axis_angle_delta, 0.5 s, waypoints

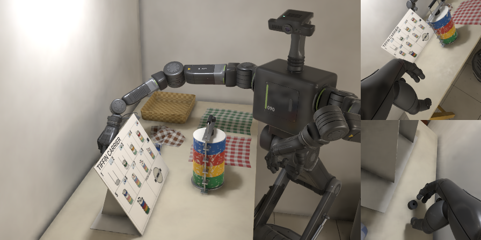R 574 -503 53, 0 0 -100, 89 45 0, 42, tips 15 19 125, 24 75 126, 6 75 126, -10 41 66, -22 39 59. L 474 290 323, 0 0 -100, -18 98 0, 45, tips 15 -17 124, 24 -77 126, 6 -77 125, -10 -40 66, -22 -39 60. Base. Camera 1332 786 954, -60 -67 -44, -74 67 0

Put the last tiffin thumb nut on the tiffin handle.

right position: 1.4 1.1 -1.5; rotation: 0.38 0.91 -0.17 0.1; gripper: 4.1; thumb: 0.0 0.1 0.0; index: 0.0 -0.1 0.0; middle: 0.0 0.0 0.0; ring: 0.0 0.0 0.0; little: 0.0 0.0 0.0
left position: 0.0 0.0 0.0; gripper: 4.5; thumb: 0.0 0.1 -0.1; index: 0.0 0.0 0.0; middle: 0.1 0.0 0.0; ring: 0.0 0.0 0.0; little: 0.0 0.0 0.0
base: 0.0 0.0 0.0
